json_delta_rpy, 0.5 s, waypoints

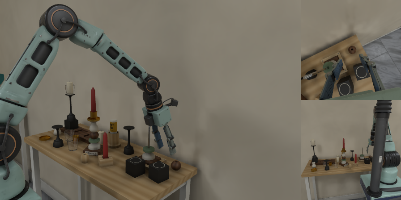R 602 -116 112, 34 -6 -94, -18 -98 0, 65. Base. Camera -158 -708 517, 73 65 -22, 67 -74 3

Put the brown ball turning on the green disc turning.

{"arm": {"position": {"x": 23.4, "y": -19.1, "z": -28.6}, "rotation": {"roll": -0.4, "pitch": -0.8, "yaw": -1.6}}, "base": {"forward": -0.1, "left": 0.0, "turn_left": 0.0}}
